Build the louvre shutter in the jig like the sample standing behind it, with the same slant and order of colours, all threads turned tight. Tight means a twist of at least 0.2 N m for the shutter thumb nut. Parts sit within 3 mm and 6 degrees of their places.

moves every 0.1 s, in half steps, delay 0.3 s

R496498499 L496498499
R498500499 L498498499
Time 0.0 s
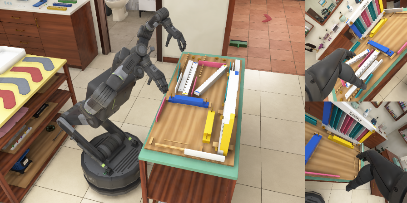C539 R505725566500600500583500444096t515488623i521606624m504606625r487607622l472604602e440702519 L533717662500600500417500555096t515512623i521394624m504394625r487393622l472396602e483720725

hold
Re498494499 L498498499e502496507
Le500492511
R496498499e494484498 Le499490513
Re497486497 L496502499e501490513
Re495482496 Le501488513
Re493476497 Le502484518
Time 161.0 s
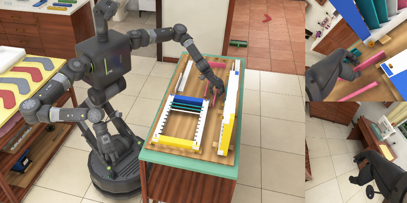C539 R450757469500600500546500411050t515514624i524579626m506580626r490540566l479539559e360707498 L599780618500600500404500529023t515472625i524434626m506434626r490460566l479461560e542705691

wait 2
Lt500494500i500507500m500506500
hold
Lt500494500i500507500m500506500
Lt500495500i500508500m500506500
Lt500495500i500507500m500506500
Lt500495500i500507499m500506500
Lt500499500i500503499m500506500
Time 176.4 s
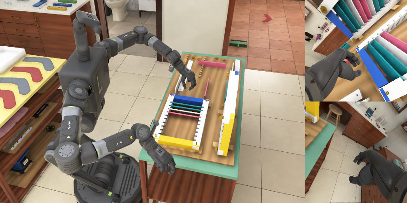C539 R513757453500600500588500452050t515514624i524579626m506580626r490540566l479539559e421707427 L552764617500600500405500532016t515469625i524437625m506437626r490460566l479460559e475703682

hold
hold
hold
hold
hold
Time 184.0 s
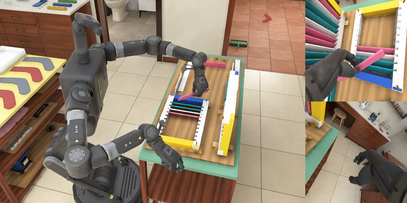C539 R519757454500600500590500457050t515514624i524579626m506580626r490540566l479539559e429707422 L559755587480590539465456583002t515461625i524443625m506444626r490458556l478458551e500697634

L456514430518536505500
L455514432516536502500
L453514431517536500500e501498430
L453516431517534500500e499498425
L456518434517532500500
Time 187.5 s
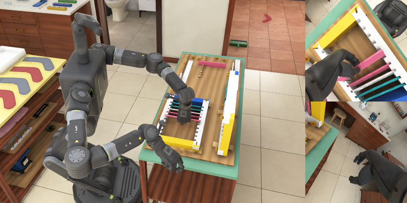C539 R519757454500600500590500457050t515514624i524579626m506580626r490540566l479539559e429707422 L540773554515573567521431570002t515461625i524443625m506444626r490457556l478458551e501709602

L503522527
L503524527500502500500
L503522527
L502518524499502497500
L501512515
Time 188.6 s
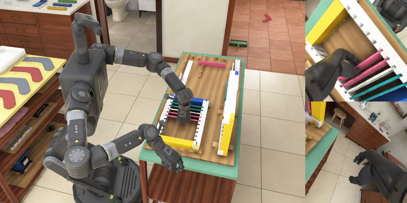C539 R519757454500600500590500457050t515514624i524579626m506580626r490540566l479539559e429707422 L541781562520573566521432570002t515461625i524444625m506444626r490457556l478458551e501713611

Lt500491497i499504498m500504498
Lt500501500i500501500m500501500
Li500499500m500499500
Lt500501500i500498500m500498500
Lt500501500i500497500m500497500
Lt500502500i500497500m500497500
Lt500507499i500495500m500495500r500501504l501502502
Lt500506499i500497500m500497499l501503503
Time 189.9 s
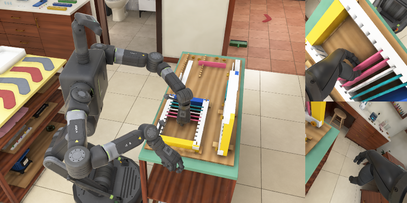C539 R519757454500600500590500457050t515514624i524579626m506580626r490540566l479539559e429707422 L541781562520573566521432570016t515469624i524438625m506438625r490459561l478461555e501713611

L487456465r500501503
L490450470r500500501l500500502
L493446485r500501501e503468486
L497448514497492501500e505468515
L500458551493480502500
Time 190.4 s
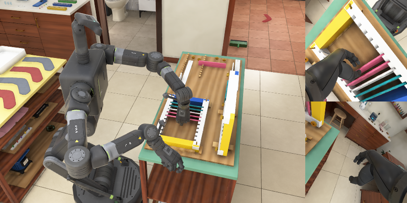C539 R519757454500600500590500457050t515514624i524579626m506580626r490540566l479539559e429707422 L539774556520573565521432570016t515469624i524438625m506438625r490459565l479461559e501710608

L503472587490470503500
L505480605489464502500
L505486611489462502500
L502488608487462501500e481496606
L502488608487462499500
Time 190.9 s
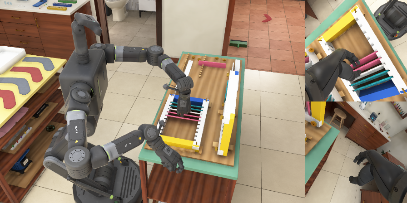C539 R519757454500600500590500457050t515514624i524579626m506580626r490540566l479539559e429707423 L539764566510576564512435575016t515469624i524438625m506438625r490460566l478461560e502704616

L504486608487462499500
L503488610488462498500
L503490610488462498500
L503490610488462498500
L503488610489462496500e447494583
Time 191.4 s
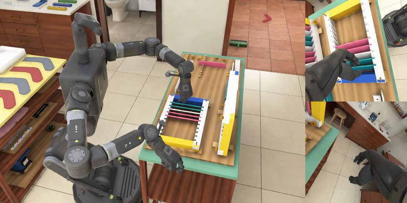C539 R519757454500600500590500457050t515514624i524579626m506580626r490540566l479539559e429707422 L540762592490583555486444582016t515469624i524438625m506438625r490460566l478461560e497704643

L503490610488462493500e445492578
L501492610489462494500e441494572
L502492612489462494500
L501494610489462494500
L501496610490462492500
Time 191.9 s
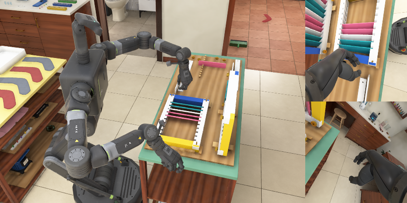C539 R519757454500600500590500457050t515514624i524579626m506580626r490540566l479539559e429707422 L540760619477589541457454577016t515469624i524438625m506438625r490460566l478461560e484704665

L501498610491464490500
L501498610491464490500
L499500609493462491500
L499500609493462489500e449492532
L499502609493462489500
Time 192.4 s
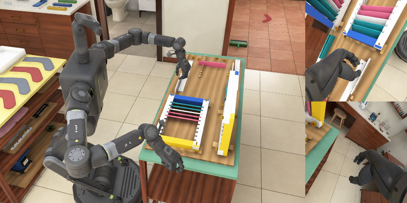C539 R519757454500600500590500457050t515514624i524579626m506580626r490540566l479539559e429707422 L541759646473593524431464563016t515469624i524438625m506438625r490460566l478461560e469704679

L499502609493462489500
L500504607496462488500
L500506607498464489500
L499508609498462489500
L501508605497462486500
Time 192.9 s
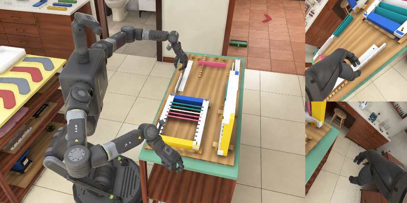C539 R519757454500600500590500457050t515514624i524579626m506580626r490540566l479539559e429707422 L541760672476597510412474539016t515469624i524438625m506438625r490460566l478461560e457703687

L499508604499462487500
L498508606501462487500
L500508607501462487500
L501508605501462485500
L500510603503464486500e503500499
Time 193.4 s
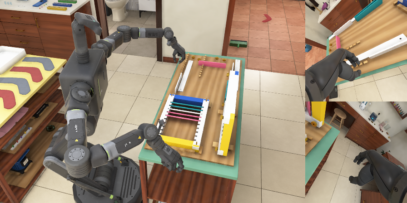C539 R519757454500600500590500457050t515514624i524579626m506580626r490540566l479539559e429707422 L542763699484599501402484508016t515469624i524438625m506438625r490460566l478461560e450704690

L500508603502464488500
L500506596504466489500
L500506579504470491500
L499506559505478493500
L499502536504486495500
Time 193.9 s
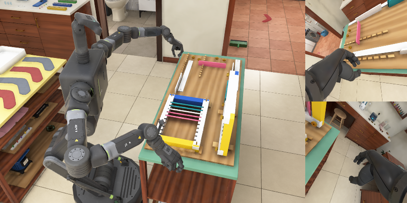C539 R519757454500600500590500457050t515514624i524579626m506580626r490540566l479539559e429707422 L542765725495600498403495476016t515469624i524438625m506438625r490460566l478461560e450705690

hold
hold
L501496498500500500500
hold
hold
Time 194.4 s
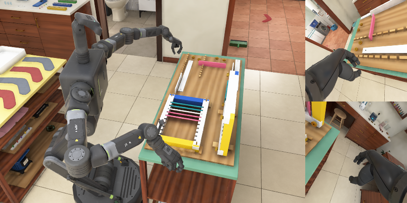C539 R519757454500600500590500457050t515514624i524579626m506580626r490540566l479539559e429707422 L542767736500600500407500463016t515469624i524438625m506438625r490460566l478461560e454707688

hold
hold
L499498497
L500498496
hold
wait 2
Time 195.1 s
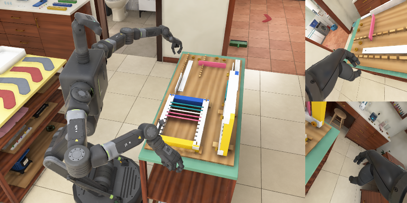C539 R519757454500600500590500457050t515514624i524579626m506580626r490540566l479539559e429707422 L542767736500600500407500463016t515469624i524438625m506438625r490460566l478461560e454707688

B500502497
B499509488
B498520475
B498530462
B498539450
B497547441
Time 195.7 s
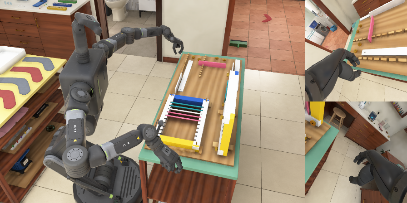C539 R517757453500600500589500455050t515514624i524579626m506580626r490540566l479539559e427707424 L546766734500600500406500465016t515469624i524438625m506438625r490460566l478461560e456707689

B497553433
B498557427
B498559424
B498560422
B498559424
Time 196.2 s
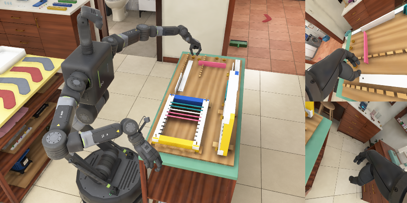C539 R494757458500600500578500437050t515514624i524579626m506580626r490540566l479539559e402707445 L581766727500600500401500486016t515469624i524438625m506438625r490460566l478461560e481707700

B498555429
L500496496 B497551435
B497544443
B498536454
B498527465
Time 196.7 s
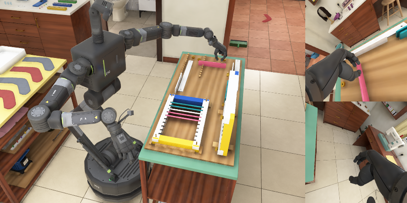C539 R466757471500600500558500418050t515514624i524579626m506580626r490540566l479539559e374707483 L624767705500600500401500513016t515469624i524438625m506438625r490460566l478461560e520707706

B499517478
B500507491
hold
hold
hold
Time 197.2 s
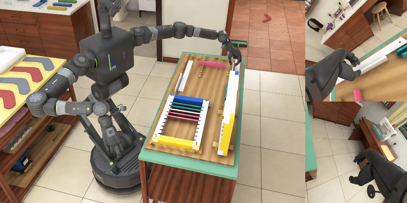C539 R454757480500600500546500411050t515514624i524579626m506580626r490540566l479539559e363707508 L643767690500600500404500527016t515469624i524438625m506438625r490460566l478461560e543706705

hold
hold
hold
hold
hold
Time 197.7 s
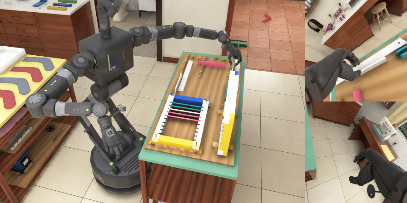C539 R454757479500600500546500411050t515514624i524579626m506580626r490540566l479539559e363707508 L642766689500600500404500527016t515469624i524438625m506438625r490460566l478461560e543706705

L498514499
L498534499
L498550499
L501550498
L501542498
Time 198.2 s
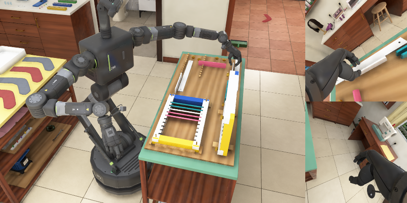C539 R454757479500600500546500411050t515514624i524579626m506580626r490540566l479539559e363707508 L642768689500600500404500527016t515469624i524438625m506438625r490460566l478461560e543707705

L498532499
hold
L498504499
hold
hold
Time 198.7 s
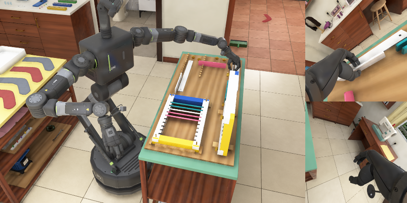C539 R454757479500600500546500411050t515514624i524579626m506580626r490540566l479539559e363707508 L642780689500600500404500527016t515469624i524438625m506438625r490460566l478461560e544712701

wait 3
Lt500496500i500505500m500504500
hold
Li499505500m500504500
Lt500497500i499505500m500504500
Lt500497500i500505500m500504500
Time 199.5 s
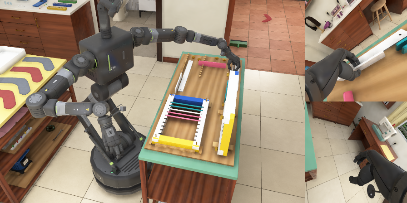C539 R454757479500600500546500411050t515514624i524579626m506580626r490540566l479539559e363707508 L642780689500600500404500527012t515467624i524440625m506439625r490460566l478461560e544713700

Lt500497500i500505500m500504500
Lt500501500i500500499m500505500
Lm500505500
Lt501493498i499504499m500501499
Lt501485496i499507499m500502498r500500497l501499498
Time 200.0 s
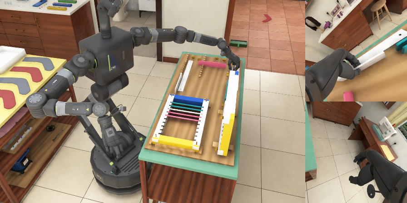C539 R454757479500600500546500411050t515514624i524579626m506580626r490540566l479539559e363707508 L642780689500600500404500527004t515465625i524446626m506445625r490460566l478461560e544713700

Lt502481493i498510497m499505496
Lt501484494r500500497l501499497
L498488499i497510496m499507496r500500497l501500497
L498470499t502485495r500500497
L498450499r500500497l500500498
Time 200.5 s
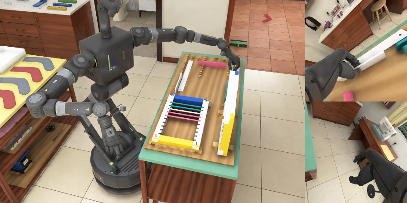C539 R454757479500600500546500411050t515514624i524579626m506580626r490540566l479539559e363707508 L642780689500600500404500527002t515463624i524447626m506445625r490460564l479460558e544713700

L497440501500502500500
L498438499m500507497r500499497l500500498
L497436497
L486440480501506503500r500499498l500499498
L468450456502512507500
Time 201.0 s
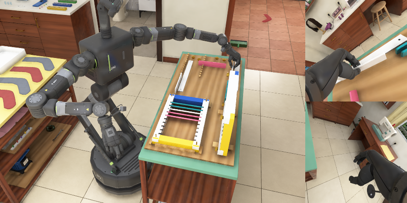C539 R454757479500600500546500411050t515514624i524579626m506580626r490540566l479539559e363707508 L642771689500600500404500527002t514463624i523447626m506446625r490460560l479460554e544709703

L450464430503520510500r500499498l500499498
L438476415504526512500
L433484406506528513500e496486509
L432486402505530515500r499498499l500499499e500486500
L431488401505528515500
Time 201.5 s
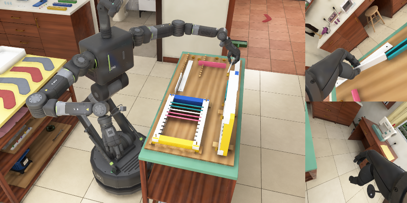C539 R454757479500600500546500411050t515514624i524579626m506580626r490540566l479539559e363707508 L635759680495600502407495536002t514463624i523447626m507446625r490459557l478459552e541704709

L432488404508528514500
L432488404508528514500
L432488404508530514500
L430490403508528512500
L431490401508528512500
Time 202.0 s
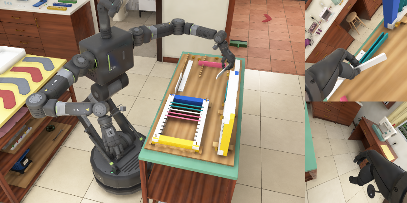C539 R454757479500600500546500411050t515514624i524579626m506580626r490540566l479539559e363707508 L618756656485598510420482557002t514463624i523447626m507446625r490457555l478458550e541702709

L432492404508528512500
L432494404511528511500e525496445
L430496403511530511500e525494439
L430496403512528509500
L428498402512528509500
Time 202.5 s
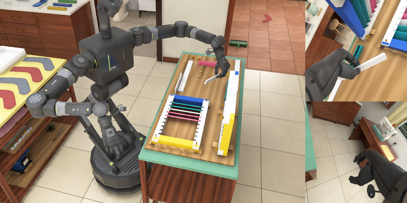C539 R454757479500600500546500411050t515514624i524579626m506580626r490540566l479539559e363707508 L601755633479595522438470573002t514463624i523447626m507446625r490457555l478458550e546702700

L428500402512528509500
L429502405512528509500
L430504403512530507500e514498407
L429504405512528507500e509496403
L429504405513528505500t504485495i498510496e503498396
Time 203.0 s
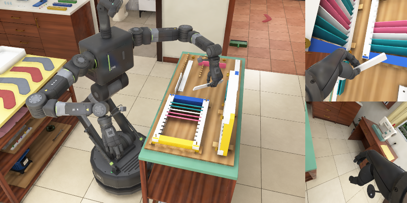C539 R454757479500600500546500411050t515514624i524579626m506580626r490540566l479539559e363707508 L584754609480591537460458582002t514463624i523447626m507446625r490457555l478458550e552702683

L427508404513528505500e496502392
L429510405514528503500e488502386
L428510407514528503500e479502385
L427510406512528502500e470502382
L428512407513528501500e460502380
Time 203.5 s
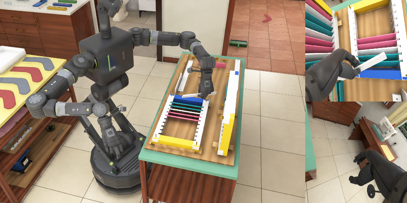C539 R454757479500600500546500411050t515514624i524579626m506580626r490540566l479539559e363707508 L567756585486585551483447583002t515464624i523447626m507446625r490457555l478458550e553702659

L428512407513528501500
L428512408513528501500
L428512408513528499500
L433516412513528499500
L440524422511524498500
